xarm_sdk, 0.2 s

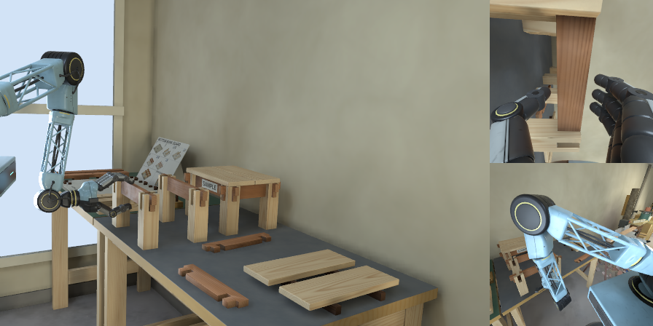R 523 410 169, 96 27 2, -2 0 100, 78, tips 0 -51 176, 30 50 178, 0 50 178, -30 49 178. Base. Camera 430 -1370 565, 30 94 -15, 96 -29 5
arm.set_servo_cartesian([522.6, 409.5, 168.7, 88.9, 0.1, 106.0])
arm.set_gripper_position(433)
arm.move_thumb(0.0, -51.0, 176.2)
arm.move_index(30.3, 49.6, 178.3)
arm.move_middle(0.0, 49.9, 178.4)
arm.move_ring(-30.3, 49.5, 178.3)
base.move(0.0, 0.0, 0.0)

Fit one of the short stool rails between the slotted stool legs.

arm.set_servo_cartesian([487.3, 398.3, 178.8, 92.4, 0.5, 102.5])
arm.set_gripper_position(440)
arm.move_thumb(0.0, -51.1, 176.2)
arm.move_index(30.3, 50.1, 178.3)
arm.move_middle(0.0, 50.1, 178.4)
arm.move_ring(-30.3, 49.2, 178.3)
base.move(0.1, 0.0, 0.0)
